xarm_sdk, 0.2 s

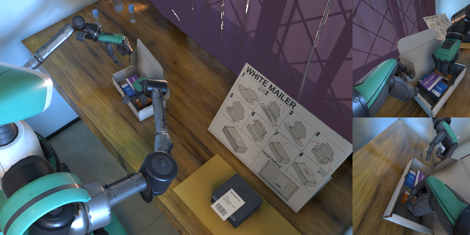R 514 151 32, 0 1 -100, 14 99 1, 0, tips 16 36 123, 17 51 122, 7 44 67, -10 42 60, -21 41 54. L 545 304 98, 4 -55 -84, -85 43 -32, 15, tips 15 -25 124, 16 -66 125, 6 -43 74, -10 -40 66, -21 -39 60. Base. Camera 120 -595 1185, 33 44 -84, 80 -60 0
right.set_servo_cartesian([513.8, 151.1, 32.3, 179.4, 0.1, 172.1])
right.set_gripper_position(0)
right.move_thumb(15.8, 35.9, 123.0)
right.move_index(17.1, 51.4, 122.0)
right.move_middle(6.5, 43.8, 67.4)
right.move_ring(-9.6, 41.5, 59.9)
right.move_little(-21.1, 40.6, 54.1)
left.set_servo_cartesian([545.4, 303.5, 97.7, -159.3, -26.7, -126.2])
left.set_gripper_position(129)
left.move_thumb(15.3, -25.1, 124.0)
left.move_index(15.7, -65.9, 124.9)
left.move_middle(6.5, -43.5, 74.4)
left.move_ring(-9.9, -40.2, 66.4)
left.move_little(-21.3, -39.2, 59.9)
base.move(0.0, 0.0, 0.0)

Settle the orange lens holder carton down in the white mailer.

right.set_servo_cartesian([514.0, 150.8, 26.0, 179.6, 0.0, 172.1])
right.move_thumb(15.8, 38.9, 122.0)
right.move_index(17.1, 53.4, 123.0)
right.move_middle(6.5, 43.4, 68.9)
right.move_ring(-9.7, 40.7, 61.4)
right.move_little(-21.3, 40.4, 55.5)
left.set_servo_cartesian([550.4, 328.6, 106.5, -166.9, -24.6, -117.4])
left.set_gripper_position(149)
left.move_thumb(15.4, -24.7, 124.0)
left.move_index(15.4, -69.4, 125.9)
left.move_middle(6.3, -44.1, 73.9)
left.move_ring(-10.0, -40.1, 66.5)
left.move_little(-20.9, -39.2, 60.3)
base.move(0.1, 0.1, 0.0)
